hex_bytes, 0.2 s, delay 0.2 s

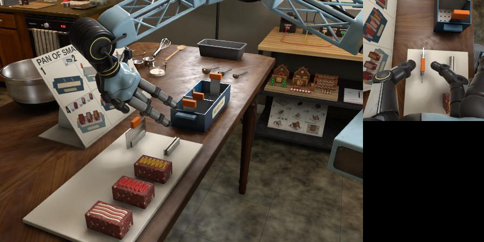R -143 436 905, 22 86 47, 91 -1 -40, 36, tips 0 -31 176, 30 125 156, 0 28 178, -30 125 156. Camera 562, 0 46 89, 100 0 0

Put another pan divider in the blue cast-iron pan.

7B27F888A800800800C3C800800800800800800800800800800800800
